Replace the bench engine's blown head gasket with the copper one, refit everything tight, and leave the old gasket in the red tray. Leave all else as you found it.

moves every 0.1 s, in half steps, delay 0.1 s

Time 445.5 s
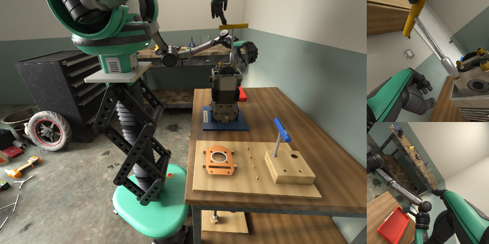C531 R542509483525592529492472596096t501477616i524628612m504635617r485630611l466615594e507465368 L576551468528580447466560573016t515469624i521438625m504438625r488437622l472435609e478549520

R560500432t502497499e499538462
R583500462t503496499e510536501
R591500504t501497499
R582500541t497498498
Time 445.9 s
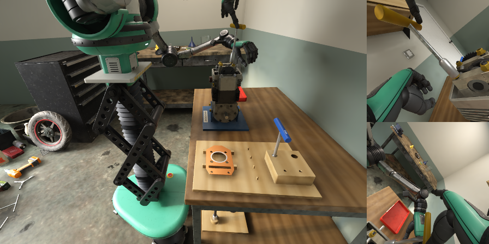C531 R554509471524592529492472596096t503473615i524628612m504635617r485630611l466615594e507471359 L576551467528580447466559573016t515469624i521438625m504438625r488437622l472435609e478549520

R555500573t492499496
R522498588
R482498588t501499499e507484574
R446498573t508498502
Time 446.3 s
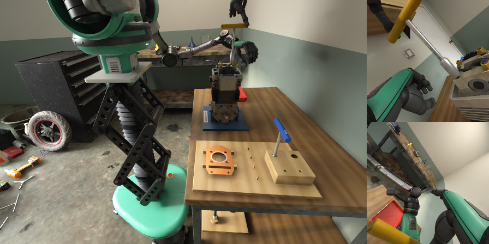C531 R563509487523593529492472596096t497471611i524628612m504635617r485630611l466615594e511474379 L577552468527580447466559573016t515469624i521438625m504438625r488437622l472435609e478549520

R420496543t509498502
R408498508t502499500
R417498467t491500496
R434498440t491501497e477460426
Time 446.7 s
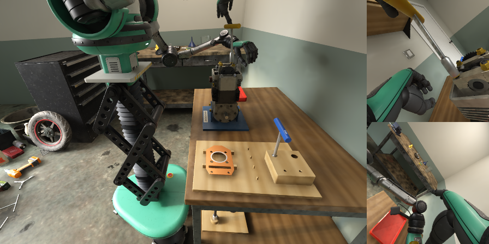C531 R548509492524593529492472596096t502471613i524628612m504635617r485630611l466615594e510468378 L577551468527580447466560573016t515469624i521438625m504438625r488437622l472435609e478549520

R462498431t500499500
R486498439t510498502
R502500456t506498501
R506496473t496500498
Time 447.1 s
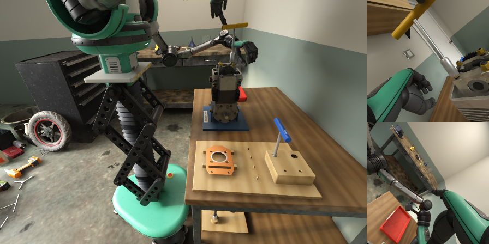C531 R542509479524592529492472596096t503471614i524628612m504635617r485630611l466615594e506464363 L576551467528580447466560573016t515469624i521438625m504438625r488437622l472435609e478549520

R499482490
R494468501498502500500t495500498
R498454498494512499500t503499500
R509456489488526499500t509498501e469420515
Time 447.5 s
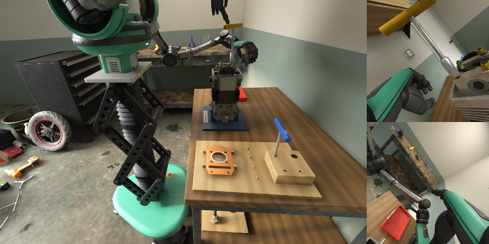C531 R541505478525593528493472596096t497472612i524628612m504635617r485630611l466615594e505463361 L577551467527580447466560573016t515469624i521438625m504438625r488437622l472435609e478549520

R520472478482544498500t511498502e451390531
R528494471476558496500t508499502e434376552
R531504467472564497500t505500501e430386573
R535506467472566497500e445418579
